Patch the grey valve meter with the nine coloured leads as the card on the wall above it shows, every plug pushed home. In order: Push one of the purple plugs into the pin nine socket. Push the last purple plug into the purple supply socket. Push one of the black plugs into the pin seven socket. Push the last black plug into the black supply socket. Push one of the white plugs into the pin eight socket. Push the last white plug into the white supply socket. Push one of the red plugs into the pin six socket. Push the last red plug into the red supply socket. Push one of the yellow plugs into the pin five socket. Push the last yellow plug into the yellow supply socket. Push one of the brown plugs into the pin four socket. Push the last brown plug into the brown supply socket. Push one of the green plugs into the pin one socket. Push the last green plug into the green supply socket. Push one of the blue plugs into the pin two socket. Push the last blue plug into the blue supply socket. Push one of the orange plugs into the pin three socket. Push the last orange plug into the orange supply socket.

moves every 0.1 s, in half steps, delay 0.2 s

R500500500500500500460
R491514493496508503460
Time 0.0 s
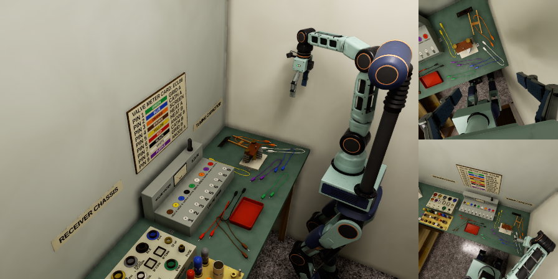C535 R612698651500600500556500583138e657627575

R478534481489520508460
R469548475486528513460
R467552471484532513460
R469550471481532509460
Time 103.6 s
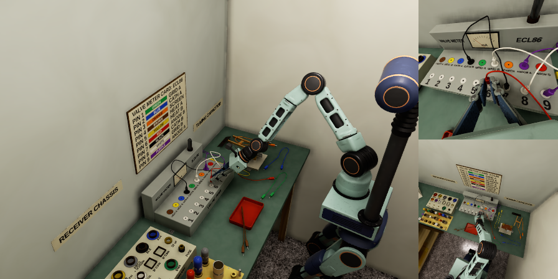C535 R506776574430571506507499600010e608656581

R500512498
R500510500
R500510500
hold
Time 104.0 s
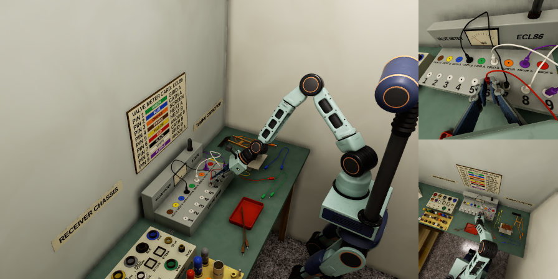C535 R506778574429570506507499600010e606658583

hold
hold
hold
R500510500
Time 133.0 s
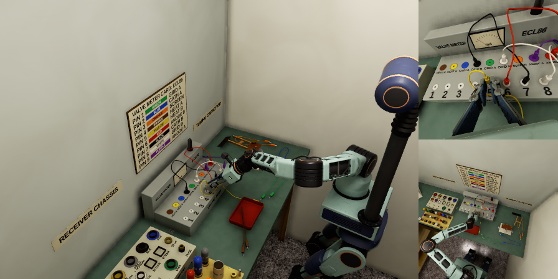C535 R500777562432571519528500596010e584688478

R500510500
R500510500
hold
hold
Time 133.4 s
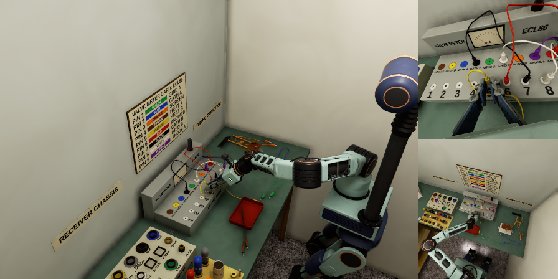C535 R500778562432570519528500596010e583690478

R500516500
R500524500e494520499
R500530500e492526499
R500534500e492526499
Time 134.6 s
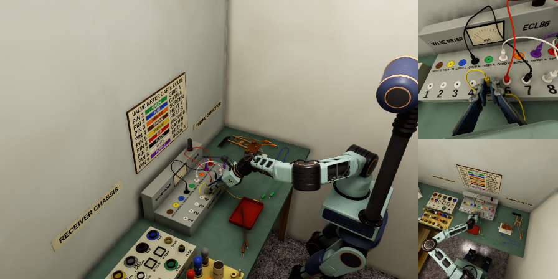C535 R500781562432571520528500596010e582692478

R500500500500500500500
R500496500500500502500
hold
hold
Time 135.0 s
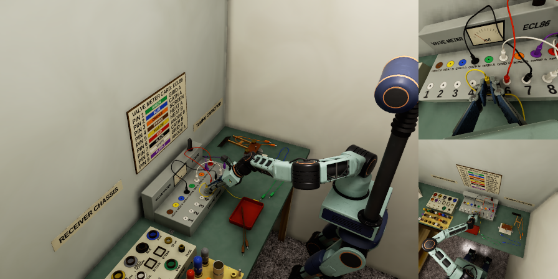C535 R500781562432571520528500596010e583691478

hold
Re500480510
Re499438539
Re499412561
R500496498e501410573
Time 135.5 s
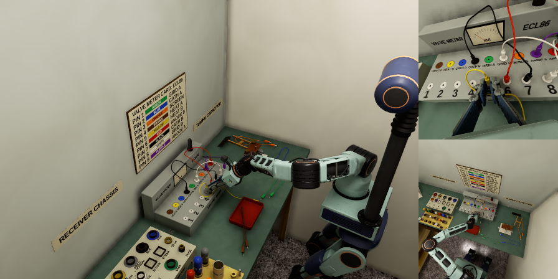C535 R500781562432571520528500596010e583690479

Re503418577
Re505430576
R500496498498498500500e505440576
Re507448574
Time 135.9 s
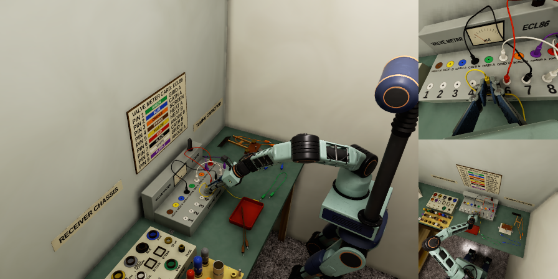C535 R500781562432571520529500596010e583672493

Re508456568
Re507464566
Re507468566
R499494496e509472563
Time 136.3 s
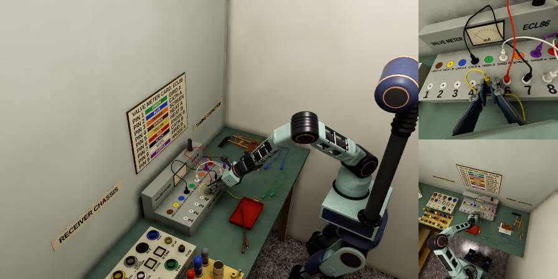C535 R500781562433571520528500596010e584662509

Re509476563
Re509484551
hold
hold
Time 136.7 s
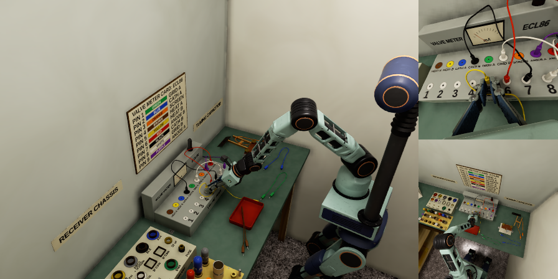C535 R500781562433571520529500596010e586656524

R501494496500498502500
hold
R499494496500498502512
hold
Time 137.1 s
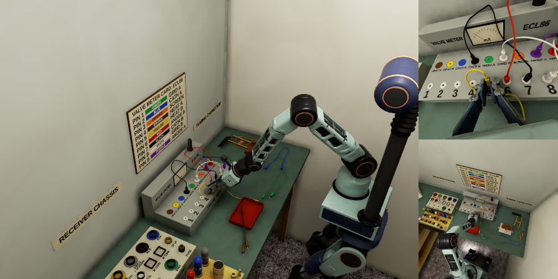C535 R500781562433571520528500596010e586655525

hold
hold
R504504501
R516488497
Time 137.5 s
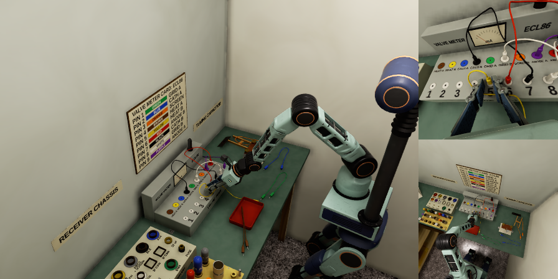C535 R500780562432571519527500596023e586655525

R531468493
R549446489499500492500
R559434490494498479500
R564428495493496471500
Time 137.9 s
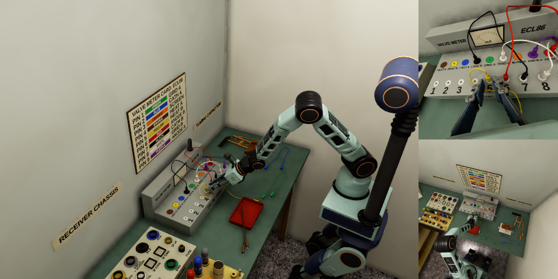C535 R505776561432571519528500596023e589652524

R562430507494498468500
R558440518494498468500e582460575
R562456532494496467500e563476568
R561492534491494463500
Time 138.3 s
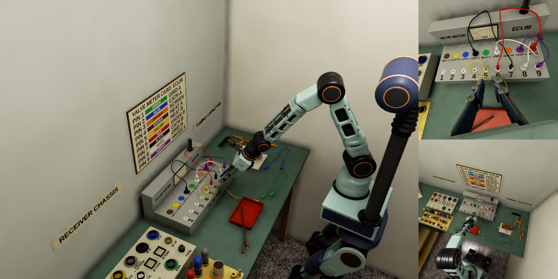C535 R518761560448584515526499596023e609638534

R543546527490494463500
R528588520489496461500
R517604515490496463500
R510600510492496465500
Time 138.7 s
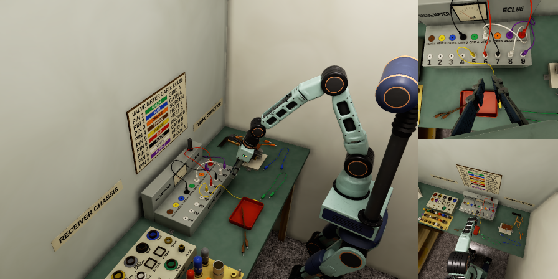C535 R529767567474596507522499598023e610639549

R507592507493496469500
R505580505494498475500
R505558505497498484500
R503536504
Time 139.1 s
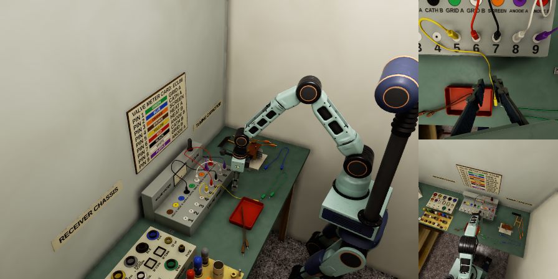C535 R531787569497600500519500598023e593653557

R502516500500500500500
hold
hold
hold
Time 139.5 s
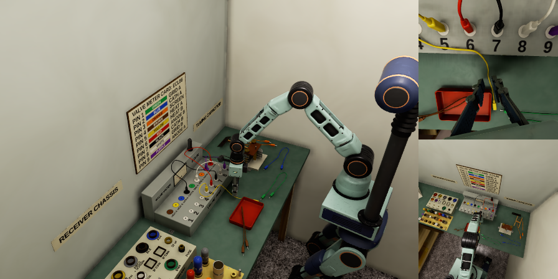C535 R532792569500600500519500598023e590657558

hold
R508522501500506500500
R516542501500510500500
R514544502500508500500
R506532501
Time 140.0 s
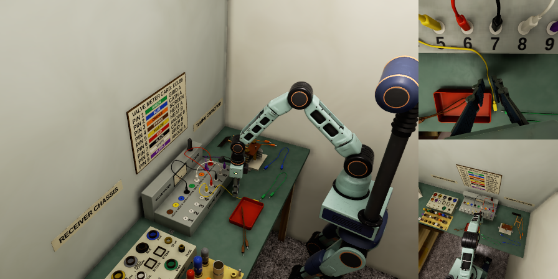C535 R533796569500600500523500597023e589659559

R502518500
R500506500
hold
R500502500
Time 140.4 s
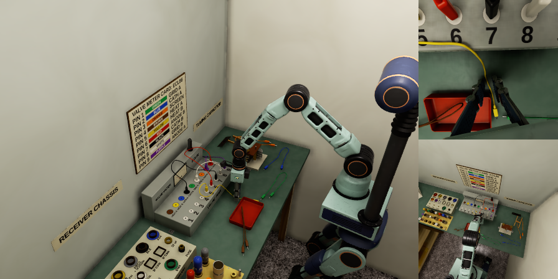C535 R534800569500600500524500597023e587661559

R500502500500500500477
hold
hold
hold
hold
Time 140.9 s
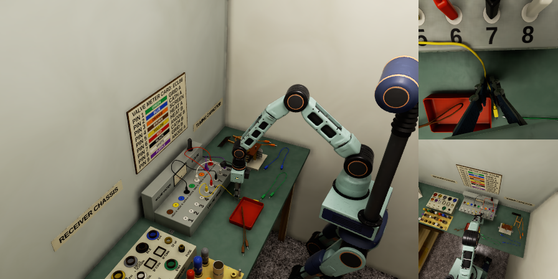C535 R534801569500600500524500597002e587661559

hold
R503484506500508500500
R508470511500518500500
R515474518500528500500
